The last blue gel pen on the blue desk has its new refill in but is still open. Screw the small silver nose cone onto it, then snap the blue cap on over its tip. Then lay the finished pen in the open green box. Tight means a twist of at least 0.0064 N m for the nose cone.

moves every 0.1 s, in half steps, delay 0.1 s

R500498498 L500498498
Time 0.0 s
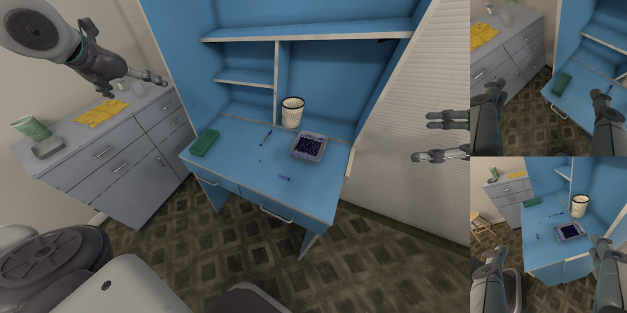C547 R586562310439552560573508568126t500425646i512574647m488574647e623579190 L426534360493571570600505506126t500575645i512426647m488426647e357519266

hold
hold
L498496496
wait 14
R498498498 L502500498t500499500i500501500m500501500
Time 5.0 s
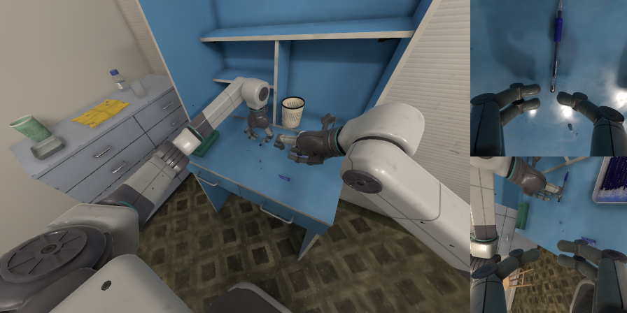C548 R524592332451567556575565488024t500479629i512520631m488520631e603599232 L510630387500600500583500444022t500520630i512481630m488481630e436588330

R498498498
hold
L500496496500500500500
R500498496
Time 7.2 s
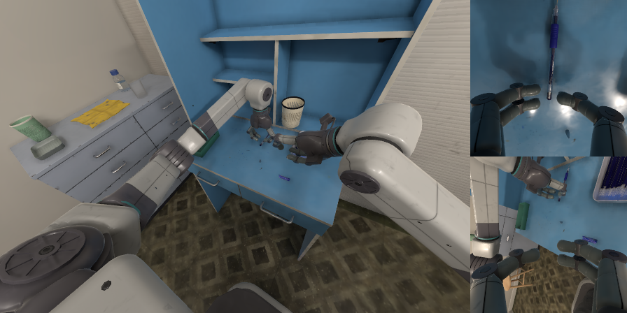C547 R522585333453567557575565486024t500479629i512520631m488520631e599593231 L512626388500600500581500442022t500520630i512481630m488481630e437582333

L504506498
L500506498
L500508498
L500508498
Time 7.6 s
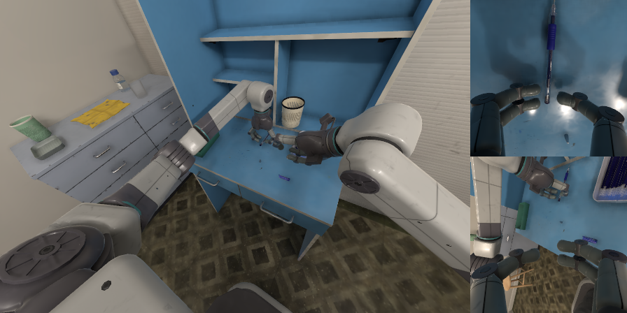C547 R522585333453567557575565486024t500479629i512520631m488520631e599593231 L513628389500600500581500442022t500520630i512481630m488481630e437582333

L500508496
L500506496
L500506498
L500508498e512508495
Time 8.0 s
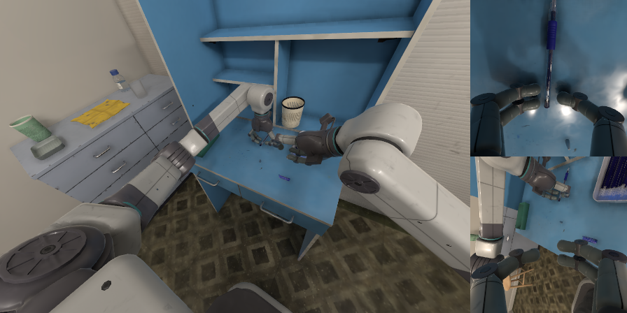C547 R522585333453567557575565486024t500479629i512520631m488520631e599593231 L513630389500600500581500442022t500520630i512481630m488481630e437583333

L500508496
L500496496
hold
hold
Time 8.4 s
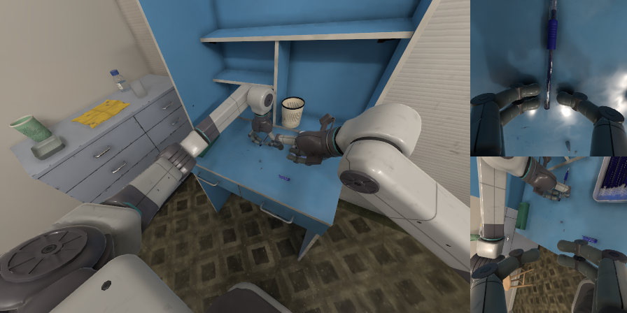C547 R522586333453567557575565486024t500479629i512520631m488520631e599593231 L513631389500600500581500442022t500520629i512481630m488481630e438584333

hold
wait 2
Lt500496500i500504500m500504500
L500498498t500495500i500505500m500505500
Lt500495500
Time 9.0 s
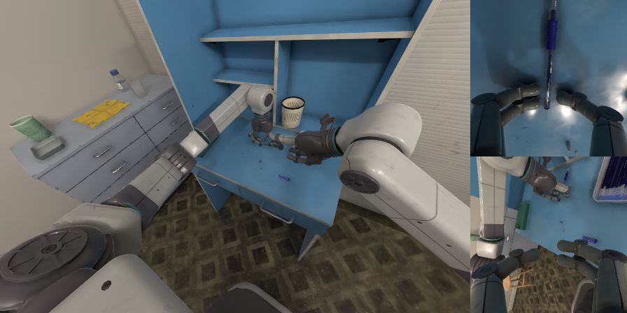C547 R522585333453567557575565486024t500479629i512520631m488520631e599593231 L513631389500600500581500442018t500518629i512483630m488483630e437584332

Li500505500m500505500
L500500496t500497500i500505500m500505500
Li500505500m500505500
Lt500497500i500505500m500504500
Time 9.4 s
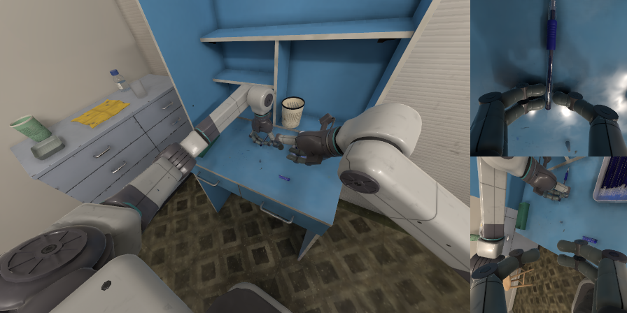C547 R522585333453567557575565486024t500479629i512520631m488520631e599593231 L513631389500600500581500442008t500513629i512489630m488489630e437584332

Lt500499500i500502500m500504500
L500498498m500501500
Lt500493496i500505497m500505497
Lt500487491i500510494m500510494
